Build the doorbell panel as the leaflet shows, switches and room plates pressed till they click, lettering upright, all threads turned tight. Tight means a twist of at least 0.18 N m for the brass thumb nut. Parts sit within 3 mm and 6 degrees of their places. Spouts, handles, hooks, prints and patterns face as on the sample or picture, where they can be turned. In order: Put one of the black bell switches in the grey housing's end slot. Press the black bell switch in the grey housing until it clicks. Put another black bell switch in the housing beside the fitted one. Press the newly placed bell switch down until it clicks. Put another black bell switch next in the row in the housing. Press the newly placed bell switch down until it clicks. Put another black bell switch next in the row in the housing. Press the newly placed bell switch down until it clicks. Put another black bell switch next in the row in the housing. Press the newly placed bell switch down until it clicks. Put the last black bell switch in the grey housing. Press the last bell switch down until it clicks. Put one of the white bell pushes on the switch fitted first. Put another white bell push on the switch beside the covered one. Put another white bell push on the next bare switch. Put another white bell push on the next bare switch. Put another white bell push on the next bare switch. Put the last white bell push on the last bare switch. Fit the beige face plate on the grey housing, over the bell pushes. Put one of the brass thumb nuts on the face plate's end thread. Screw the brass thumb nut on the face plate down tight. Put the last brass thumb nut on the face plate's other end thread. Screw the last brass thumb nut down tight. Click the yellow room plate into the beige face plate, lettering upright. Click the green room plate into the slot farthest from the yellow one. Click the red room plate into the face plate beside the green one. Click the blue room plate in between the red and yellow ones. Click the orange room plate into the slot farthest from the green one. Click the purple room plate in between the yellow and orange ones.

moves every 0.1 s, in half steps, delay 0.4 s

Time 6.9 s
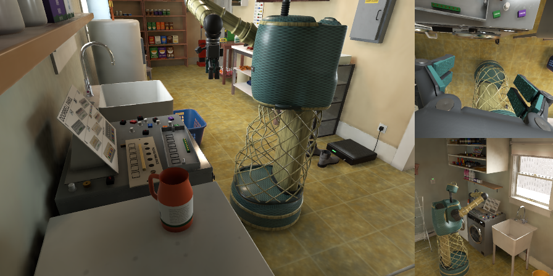C529 R506575550500600500488500599112e479492664

hold
B500500502
B500500507
B500500515
B500500523
R501500497 B500500530
B500500537
B500500543
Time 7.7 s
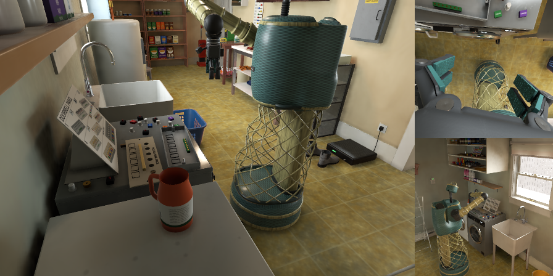C529 R507575549500600500487500599112e479492663

R501500497 B500500549
B500500556
B500500561
R502500499 B500500566
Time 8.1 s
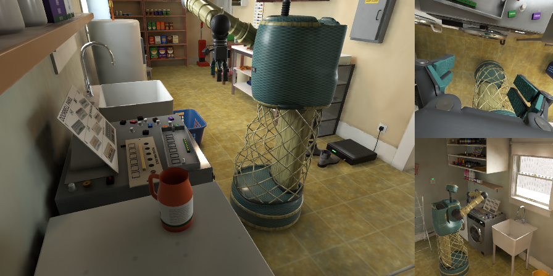C529 R515575538500600500477500597112e476492651

B500500569
B500500573
B500500577
B500500580
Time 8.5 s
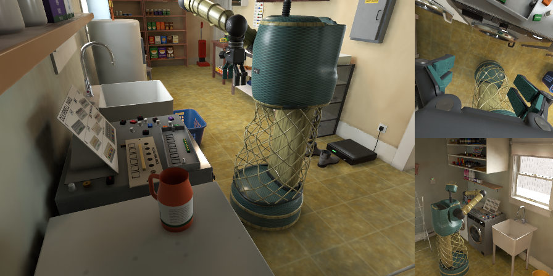C529 R534575519500600500458500591112e474492619

R502500499 B500500582
B500500582
B500500583
B500500583
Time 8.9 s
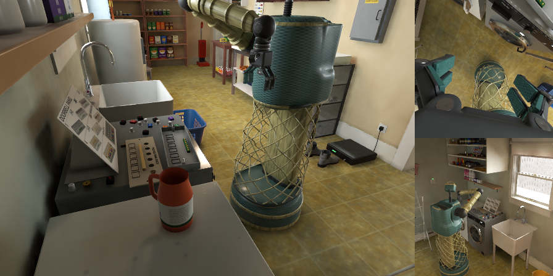C529 R561575503500600500438500578112e479492586

B500500583
B500500580
B500500579
B500500576
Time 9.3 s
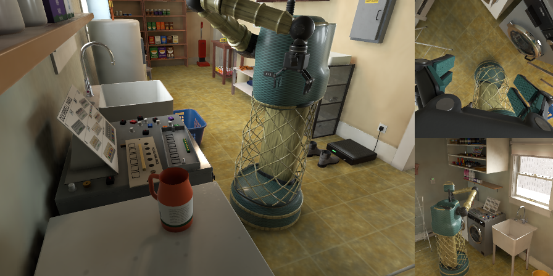C529 R589575494500600500422500563112e489492561

B500500572
B500500568
B500500563
B500500558
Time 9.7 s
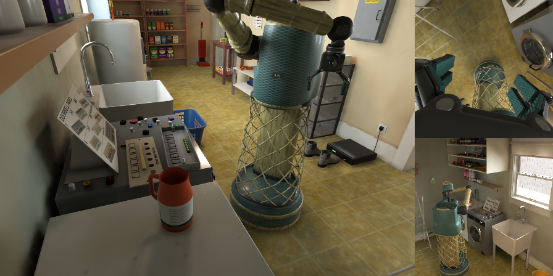C529 R622575491500600500409500542112e509492531

B500500553
B500500548
R498500501 B500500540
B500500534
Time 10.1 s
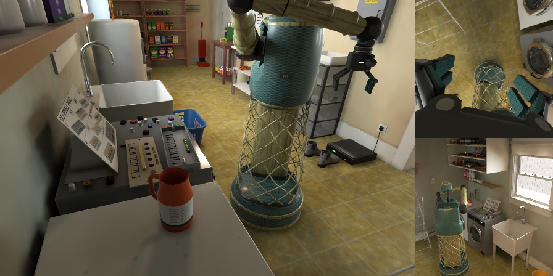C529 R649575495500600500403500523112e531492510

B500500526
B500500519
B500500512
R497498499
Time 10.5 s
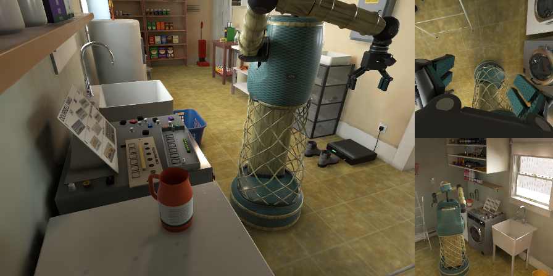C529 R667575501500600500400500509112e549492499

B504500501
B511500500
B518500499
B526500499
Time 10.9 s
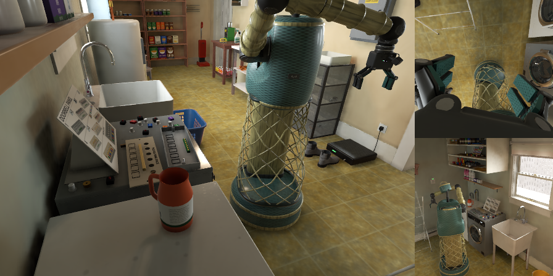C529 R673575503500600500400500504112e556492495

B533500500
B539500500
B545500499
B551500499
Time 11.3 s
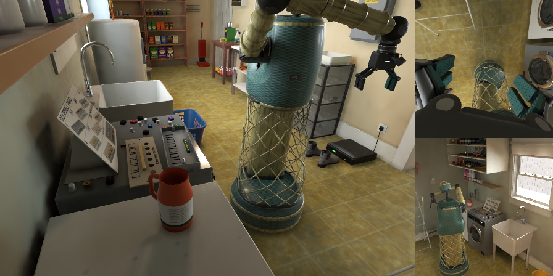C529 R672575498500600500400500504112e556492491

B556500500
B561500500
B563500500
B566500500
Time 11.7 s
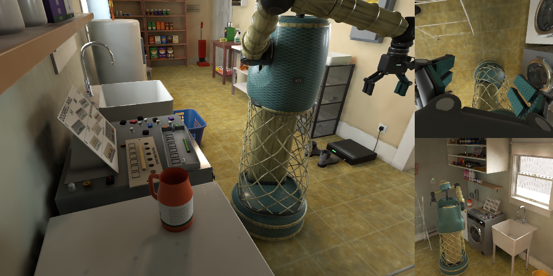C529 R671575476500600500400500504112e555492468

B567500500
B568500499
B568500499
B567500500
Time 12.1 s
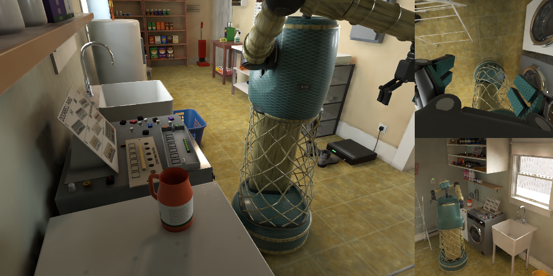C529 R670575452500600500400500504112e554492448

B564500500
B560500500
B557500500
B553500500
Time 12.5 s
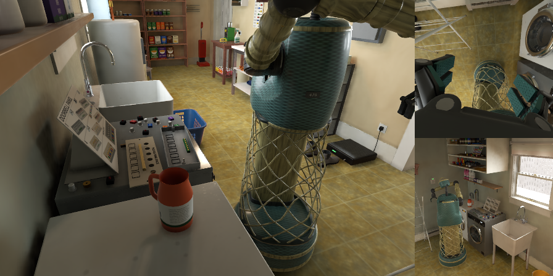C529 R668575422500600500400500504112e552492418

B547500499
B541500499
B535500500
R501500502 B527500500
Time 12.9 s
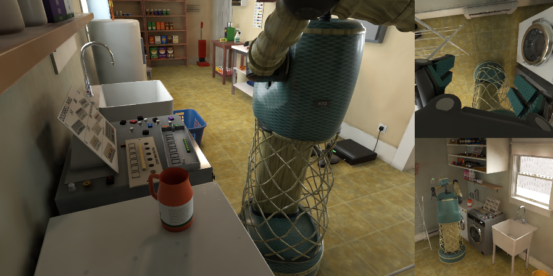C529 R667575396500600500400500504112e551492391

B520500500
B513500500
hold
B501500496
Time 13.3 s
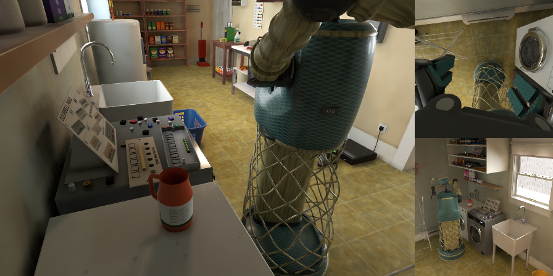C529 R666575379500600500400500504112e550492373

B500500489
B499500480
B499500471
R498498501 B500500464
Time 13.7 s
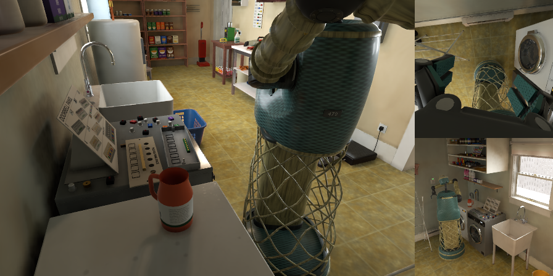C529 R666575374500600500400500504112e550492367

R498498501 B500500457
B500500449
R498500501 B500500443
B500500437
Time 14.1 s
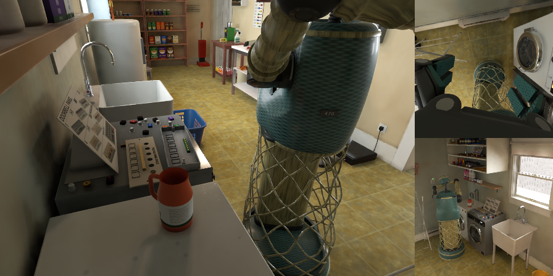C529 R657575371500600500401500511112e542492371

B500500432
R500500500 B500500428
B500500424
B500500421
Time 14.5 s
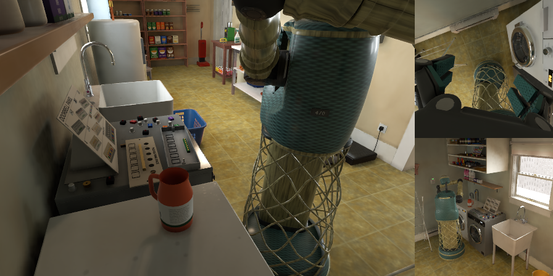C529 R636575365500600500404500527112e524492382

B500500419
B500500418
B500500418
B500500419
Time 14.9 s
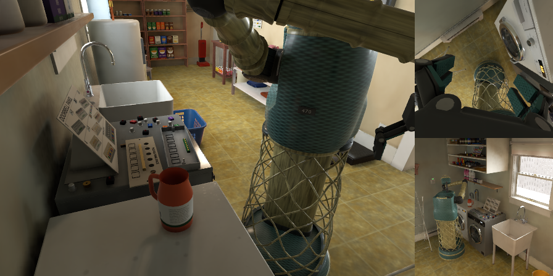C529 R606575363500600500412500548112e501492404

B500500421
B500500423
B500500426
B500500429
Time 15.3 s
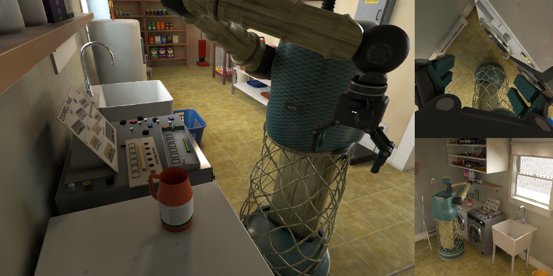C529 R573575368500600500427500568112e481492434

B500500435
B500500440
B500500445
B500500452
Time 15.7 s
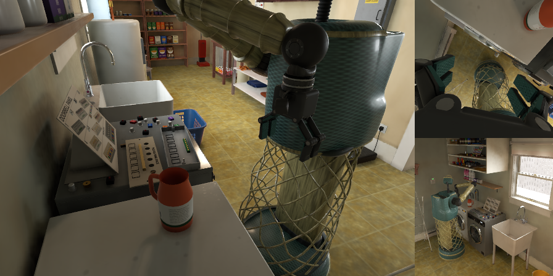C529 R541575382500600500447500585112e469492474

B500500460
B500500467
B500500475
R501500497 B500500483
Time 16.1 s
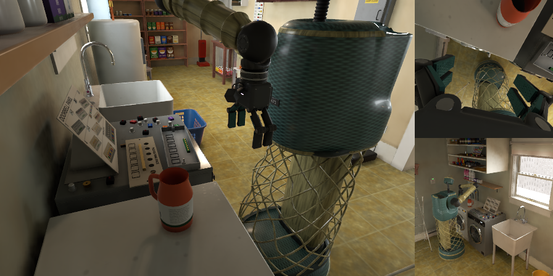C529 R525575394500600500461500592112e467492493

R503500497 B500500492
hold
hold
hold
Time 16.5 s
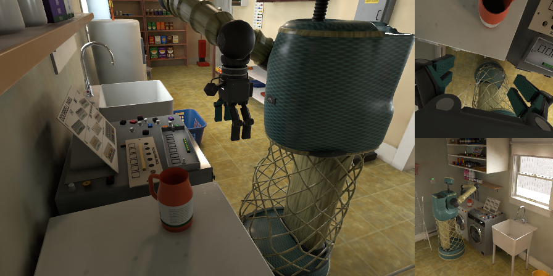C529 R515575403500600500469500595112e468492508

hold
R494486508500502500500
R485472518500504500500
R466474543501514502500
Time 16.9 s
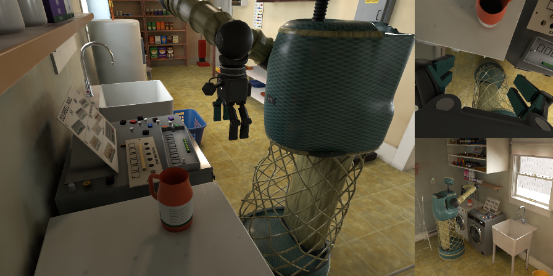C529 R515575403500600500470500595112e468492510

R445484569501526504500
R429492586502536506500
R422496591502544508500
R424500588503550510500
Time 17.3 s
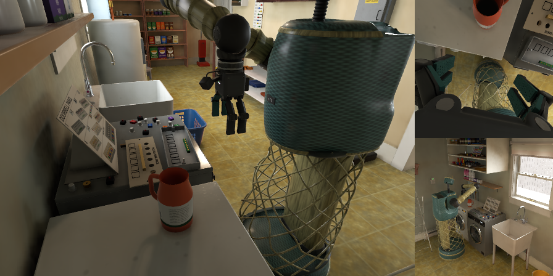C529 R511571408499600500475500597112e467489516

R429500584502552512500
R433500583502554512500
R433498583499554511500
R432498581497552511500
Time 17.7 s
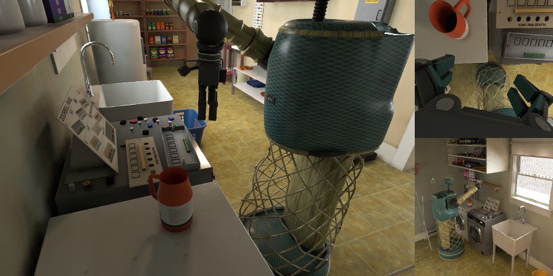C529 R497570424495600501502499600112e466486532

R429500584498552513500
R429500584498552513500
R427502587497550511500
R432514581497542509500
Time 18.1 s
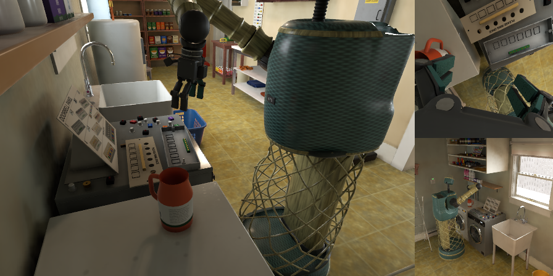C529 R482570443489599504541501591112e469481551

R441530570499532509500
R460540545500522506500
R482538521499512504500
R494528506499506504500
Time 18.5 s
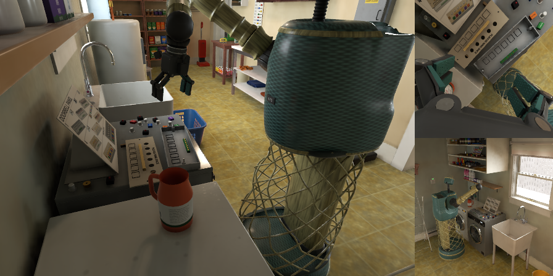C529 R467570461482598507572508569112e473479569

R500514500
R502506499
hold
hold
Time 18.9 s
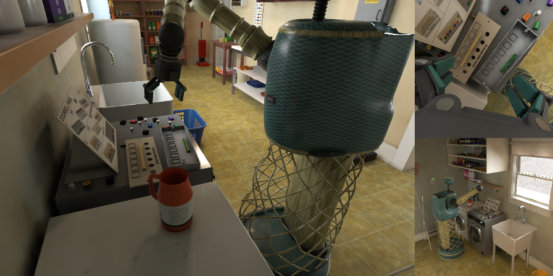C529 R459579470480598508581512557112e473482578

hold
hold
hold
hold
R492500513502498499460
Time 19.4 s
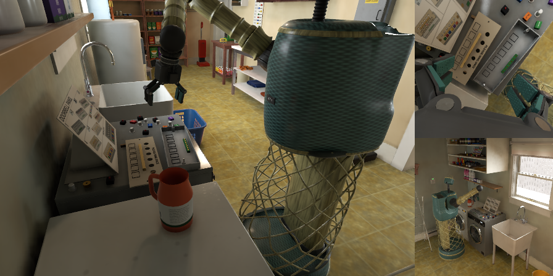C529 R459580470479597508581513557112e473482577

R478502530501494497460
R463502554501488496460
R450504573503480495460
R444510586504470492460
R439516591505462490464
R438524594504456488500
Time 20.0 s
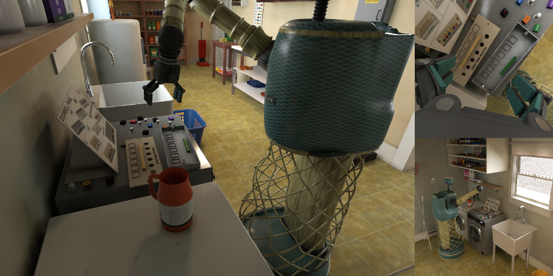C529 R457580473480598508580512559102e473484581

R439532591504452488500e515564585
R442544586503450489500
R445556581503448489500
R451568575501450489500
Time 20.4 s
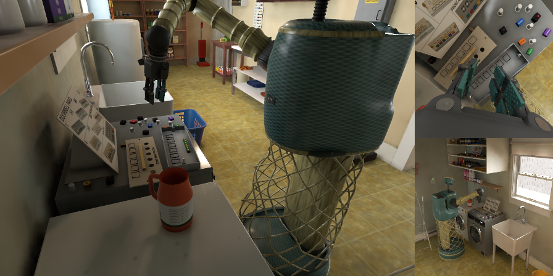C529 R445582491484598506566506575032e476493600

R459580566501452489500
R467596553501454491500
R475600538500460494500
R484598522499468496500
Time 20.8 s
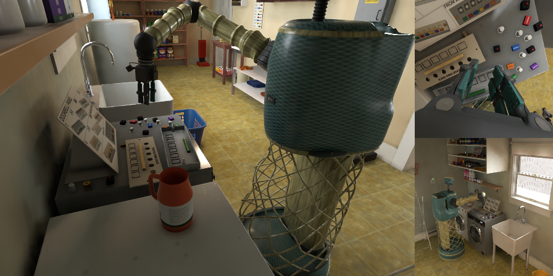C529 R432592510491600503533500594033e479507616

R493588511499476496500
R499566503499484498500
R500544500500492500500e491524497
R501526497
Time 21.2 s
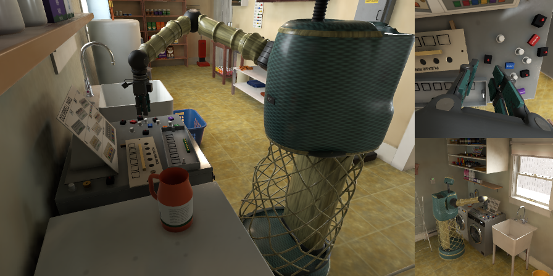C529 R424612522498600501500499600033e479519622

R502512499
R501504497
hold
hold
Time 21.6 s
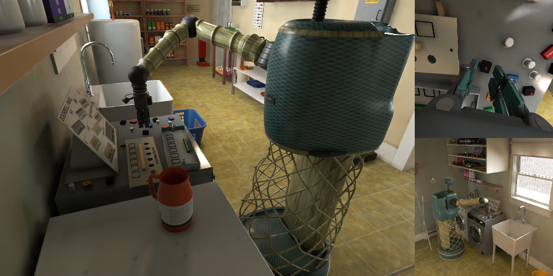C529 R423627524500600500487500599033e476526621

hold
hold
R502500499
hold
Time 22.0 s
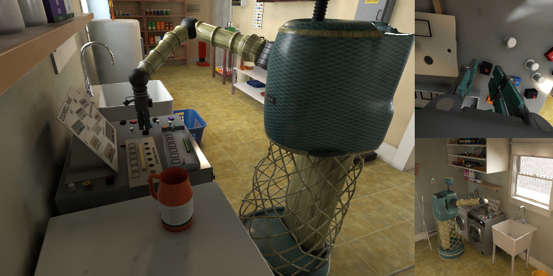C529 R423629524500600500487500599033e476527621

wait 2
R499514504500502500500
R499530509500504500500
R499538509
R499534503
R500520500
R501506497
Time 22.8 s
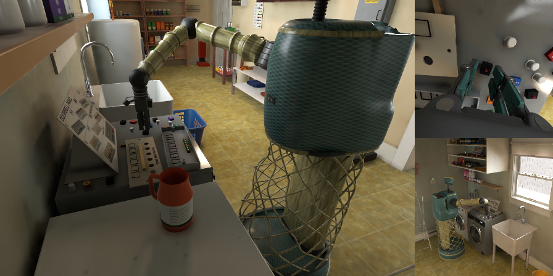C529 R423630524500600500487500599033e475527621

hold
hold
R500498500500500500467
hold
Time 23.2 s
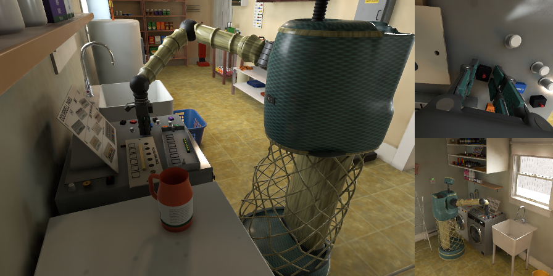C529 R422637526500600500489500599033e474530620

hold
hold
hold
hold
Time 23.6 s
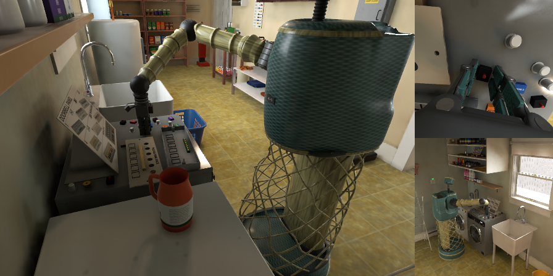C529 R422637525500600500489500599025e474529620

R501496497
R501482497
R503464495
R514446479
R531438458500498500500
R549452431500496500500
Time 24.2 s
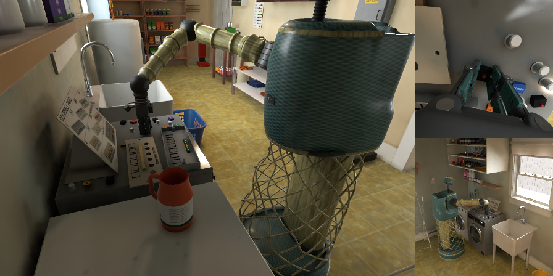C529 R422637525500600500489500599025e474529620

R562472412500496500500
R566488405500494500500e466484442
R568496406499494498500
R568500406499494498500
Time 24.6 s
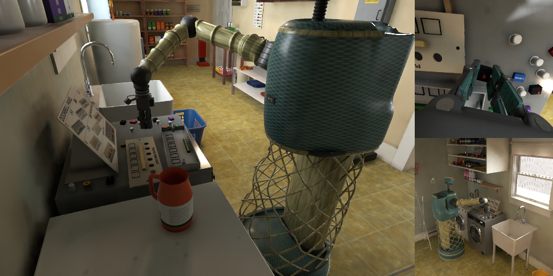C529 R427625519500600500488500599025e475525620

R568500404497492499500
R569500402498492501500
R571500401500492500500
R571500401499492498500e467494406
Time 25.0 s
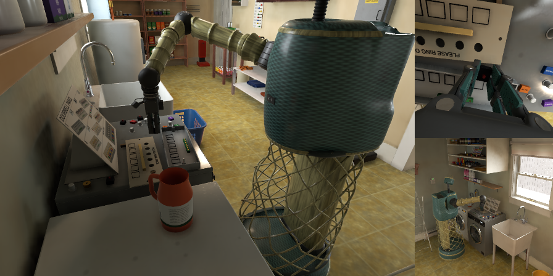C529 R442623499500600500484500599025e469520608

R568504404499494498500e469500407
R558514420498496501500
R548528436498496501500
R528538463
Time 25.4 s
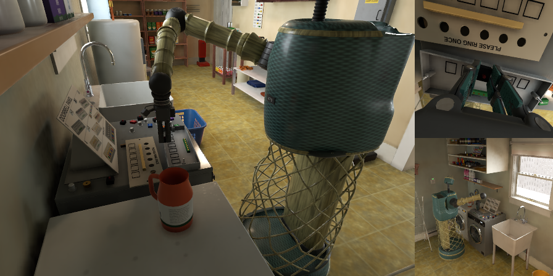C529 R457623478500600501478499597025e461516589

R508536487
R500526500
R499514503
R500506500
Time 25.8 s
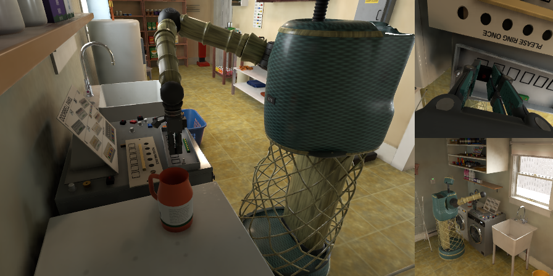C529 R469627462499600501474499597025e455516569

hold
hold
hold
hold
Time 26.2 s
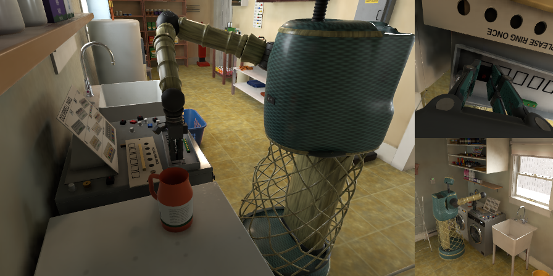C529 R469632461500600500474500597025e454519566

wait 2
R498504501
R496510501500498500500
R498512501
R500512500
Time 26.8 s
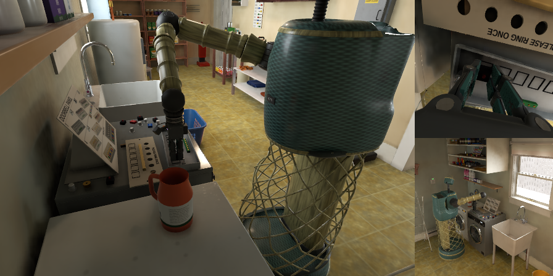C529 R469632461500600500474500597025e454520566

R500516500
R500518500
R500524500
R500528500
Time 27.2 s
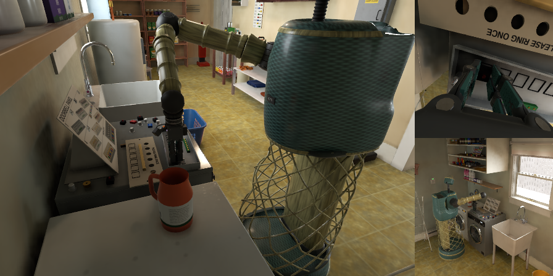C529 R468634461500600500474500596025e453521565

R500518500
R500506500
R500504500
hold
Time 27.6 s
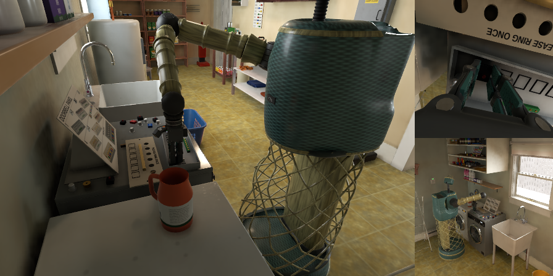C529 R468635462499600500474500596025e453521565

hold
R500502500500500500510
R500498500500500500508
R502488499
